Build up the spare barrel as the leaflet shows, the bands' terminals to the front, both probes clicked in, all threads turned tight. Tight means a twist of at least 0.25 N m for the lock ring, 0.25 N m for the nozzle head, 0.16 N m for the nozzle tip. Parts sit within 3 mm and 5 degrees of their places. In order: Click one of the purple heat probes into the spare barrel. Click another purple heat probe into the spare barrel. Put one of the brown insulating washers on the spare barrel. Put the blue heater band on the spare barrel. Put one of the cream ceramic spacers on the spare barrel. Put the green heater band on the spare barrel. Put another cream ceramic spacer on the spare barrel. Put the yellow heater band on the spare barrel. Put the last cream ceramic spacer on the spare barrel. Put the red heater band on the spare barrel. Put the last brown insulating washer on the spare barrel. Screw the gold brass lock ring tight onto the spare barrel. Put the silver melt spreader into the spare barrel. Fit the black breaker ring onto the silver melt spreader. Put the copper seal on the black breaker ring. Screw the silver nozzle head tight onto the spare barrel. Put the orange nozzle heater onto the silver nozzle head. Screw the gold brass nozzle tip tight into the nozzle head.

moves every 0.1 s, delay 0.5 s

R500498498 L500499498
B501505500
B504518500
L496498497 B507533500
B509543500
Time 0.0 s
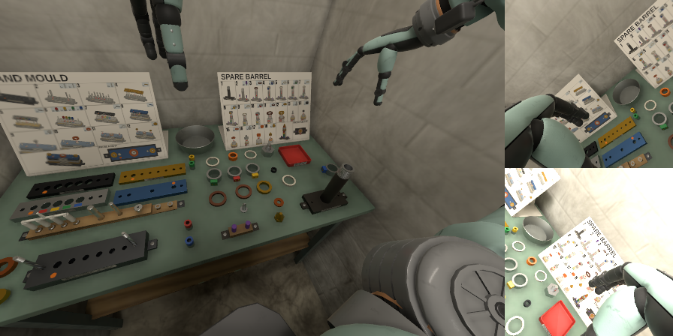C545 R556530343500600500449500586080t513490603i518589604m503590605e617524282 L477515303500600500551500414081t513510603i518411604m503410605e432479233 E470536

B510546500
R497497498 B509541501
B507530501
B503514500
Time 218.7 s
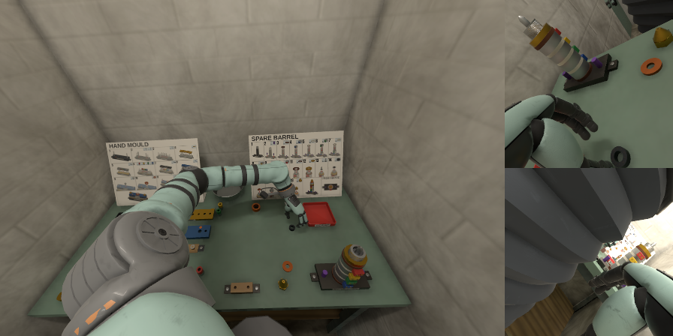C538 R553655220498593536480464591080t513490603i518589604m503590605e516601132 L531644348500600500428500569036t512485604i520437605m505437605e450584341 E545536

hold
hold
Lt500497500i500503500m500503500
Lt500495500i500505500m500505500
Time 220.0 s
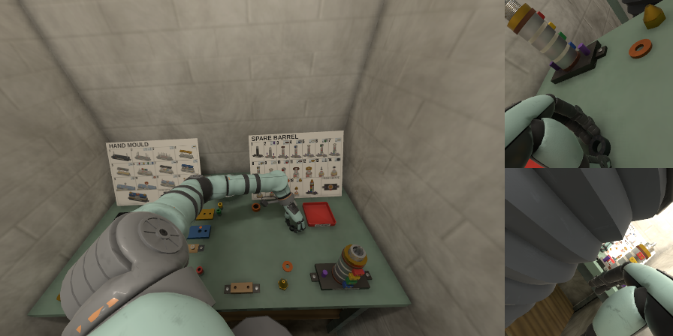C538 R553655220498593536480464591080t513490603i518589604m503590605e516601132 L531654348499600500428500569022t512478605i520444605m505444605e452590339 E545536

Lm500503499
Li499506499m500504499
Lm500505498
hold
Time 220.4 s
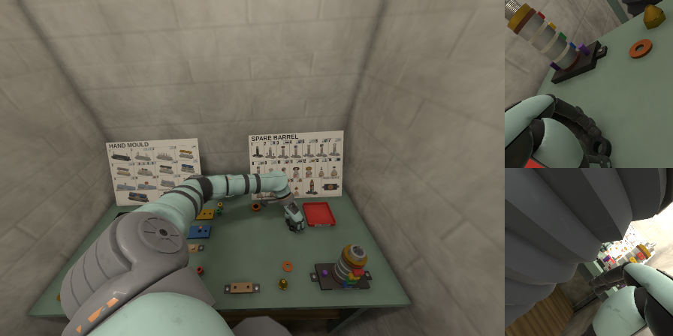C538 R553655220498593536480464591080t513490603i518589604m503590605e516601132 L531654348499600500428500569020t512479605i520446605m505447605e452590339 E545536

L500497500m500504498
L500485499
L501471498
L504460494500501499500
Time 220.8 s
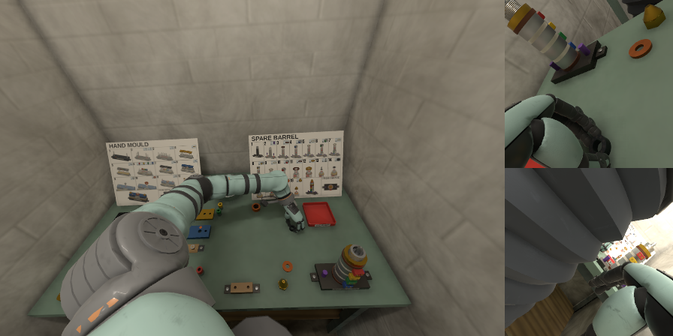C538 R553655220498593536480464591080t513490603i518589604m503590605e516601132 L531654348500600500428500569018t513477605i520446606m505447606e453590339 E545536

L507452489
L511450483500502500500
L515451478500503501500
L518455474499504500500
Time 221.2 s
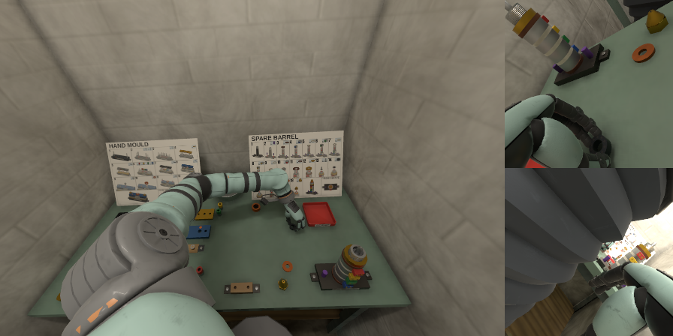C538 R553655220498593536480464591080t513490603i518589604m503590605e516601132 L531650348500600500428500569017t513477605i520446606m505448605e452588339 E545536

L520458471499505500500
L521462469499506500500
L523465466499506500500
L525468463500506500500i499506498m500502500
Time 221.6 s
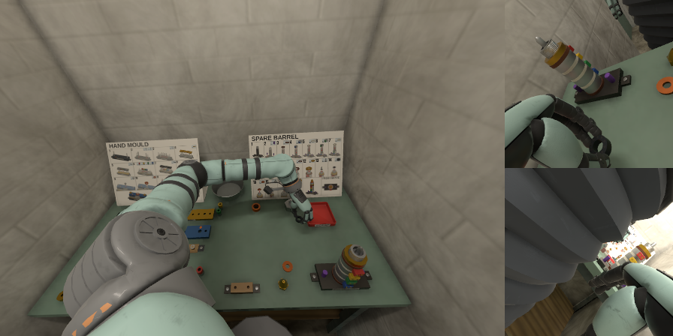C538 R553655220498593536480464591080t513490603i518589604m503590605e516601132 L535630342500600501429499571017t513477605i520446606m505448605e450579343 E545536

L526471462500506500500
L527476460499507500500
L527483460499507500500
L521496468500506499500
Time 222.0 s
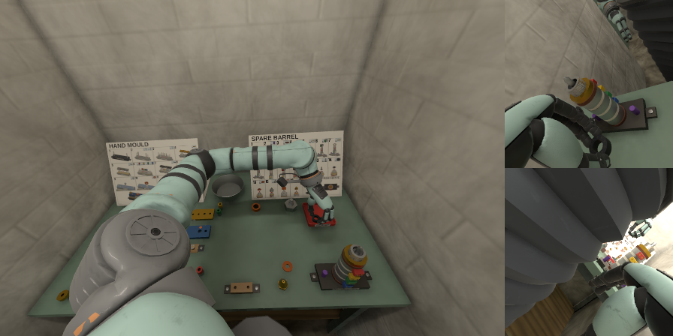C538 R553655220498593536480464591080t513490603i518589604m503590605e516601132 L544613329500600500435500576017t513477605i520446606m505448605e457572346 E545536

L514506477500505499500
L507505488
hold
L498499500
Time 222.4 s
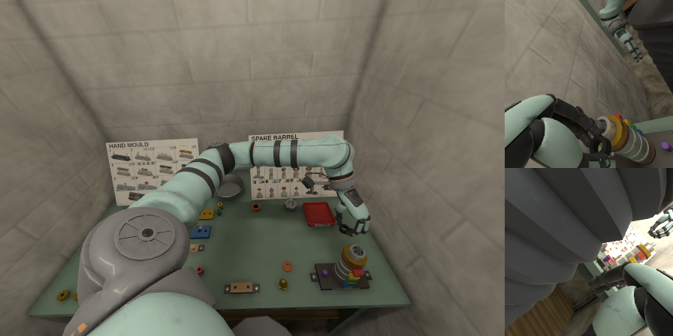C538 R553655220498593536480464591080t513490603i518589604m503590605e515601132 L556602312499600500443500582017t512477605i520446606m505447606e473567347 E545536

hold
hold
hold
hold
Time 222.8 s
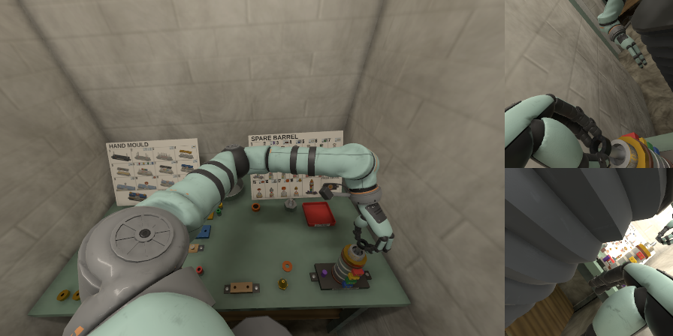C538 R553655220498593536480464591080t513490603i518589604m503590605e515601132 L562603304500600500448500585017t512477605i520446606m505447606e482568344 E545536

L499499500
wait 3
L499506499
L500513499
L500514499
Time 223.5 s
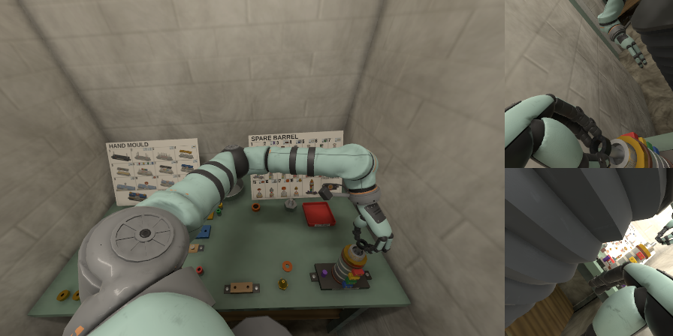C538 R553655220498593536480464591080t513490603i518589604m503590605e515601132 L561604304500600500448500585017t512477605i520446606m505447606e482569344 E545536

L499512499
L499507499
L499502499
L499500499t502491497m500503498
L498499500
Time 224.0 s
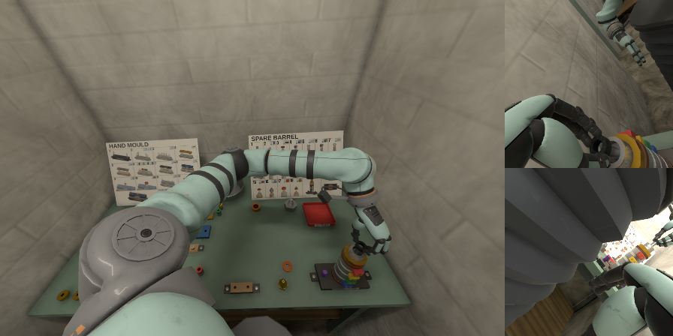C538 R553655220498593536480464591080t513490603i518589604m503590605e515601132 L562607304500600500448500585017t512477605i520446606m505447606e482571344 E545536

L498499499
hold
L500499499
L501499499
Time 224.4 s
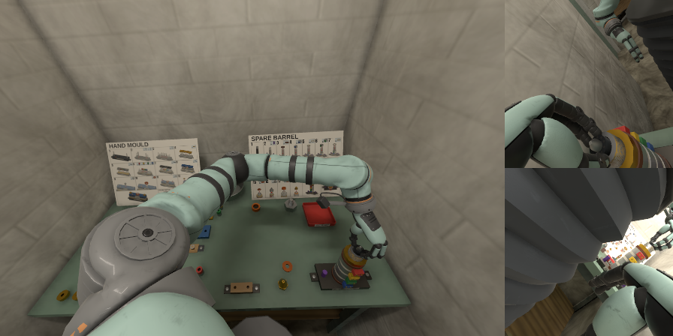C538 R553655220498593536480464591080t513490603i518589604m503590605e515601132 L562611304500600500448500585017t512477605i520446606m505448606e482573343 E545536

hold
L500499500
L500499501
hold
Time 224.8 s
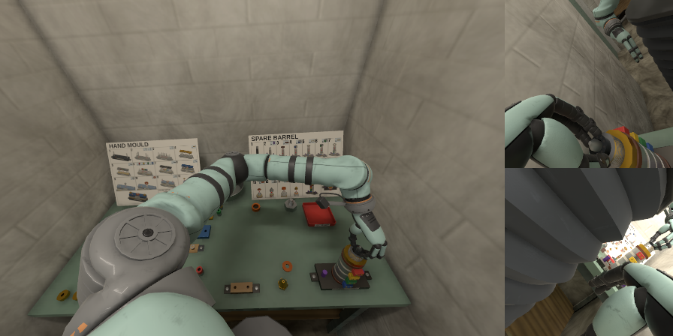C538 R553655220498593536480464591080t513490603i518589604m503590605e515601132 L561611304500600500448500585017t513477604i520447605m505448605e482573343 E545536

L499499501
hold
L499500499
hold
